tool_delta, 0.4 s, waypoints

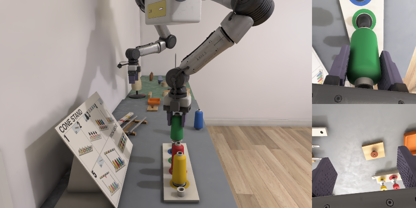R -152 286 1526, 0 100 0, 14 0 99, 94. L 77 320 828, 0 100 -1, 95 0 -32, 42. Base. Camera 497, 0 29 96, 100 1 0

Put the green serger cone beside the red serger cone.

R500500500500500500500 L499500535499501500496 B500500500
